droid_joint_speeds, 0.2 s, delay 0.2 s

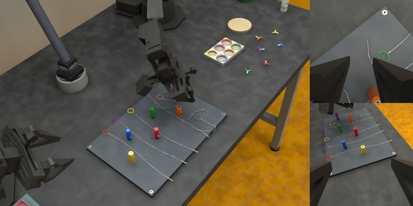R joints -4 -30 138 58 66 89, 306 -329 193, 30 76 -58, 91 -40 -6, 66. L joints 58 42 59 -26 82 -79, 415 66 55, 34 27 -90, 62 -79 0, 26. Camera 759 -598 819, -40 56 -72, 85 52 -7

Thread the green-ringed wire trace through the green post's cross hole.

[0.00, 0.00, 0.00, 0.00, 0.00, 0.00, 0.00, -0.05, 0.11, -0.16, 0.11, 0.07, 0.04, 0.61]
